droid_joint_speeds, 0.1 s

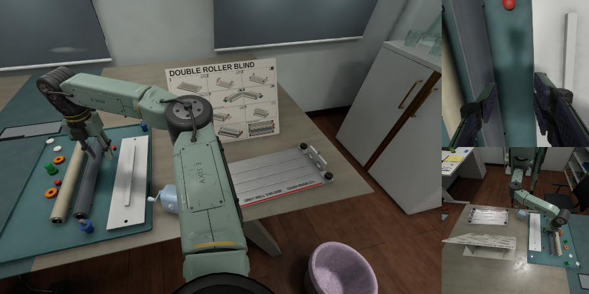R joints -6 96 -90 69 -84 92 66, 703 413 840, 0 0 -100, 15 -99 0, 43. Torso joints 611. Base. Head 2 45. Camera 237 3 1343, 71 2 -70, 3 -100 0

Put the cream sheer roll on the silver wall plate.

[-0.62, 0.00, -0.04, -0.58, -0.03, -0.01, -0.17, 0.64, 0.000, 0.000, 0.000, 0.00, 0.00, 0.00]
